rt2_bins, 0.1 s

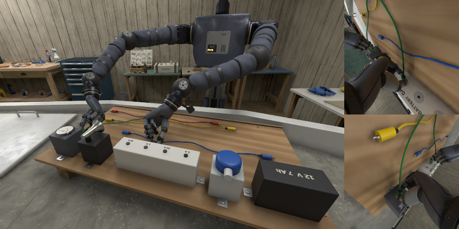R 732 -409 45, 85 -13 -51, -11 90 -42, 1, tips 16 37 124, 16 60 125, 7 45 63, -10 43 56, -22 42 51. L 715 -107 44, 84 21 -50, 2 91 42, 1, tips 17 -37 124, 16 -60 126, 6 -45 63, -10 -43 56, -22 -42 51. Camera 1083 104 374, -82 -33 -46, -36 93 -2

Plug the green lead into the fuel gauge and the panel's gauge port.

0 131 127 127 128 128 128 255 128 130 126 128 125 126 128 128 128 128 128 128 128 128 128 129 129 128 128 128 128 255 128 126 126 128 130 126 128 128 128 128 128 128 128 128 128
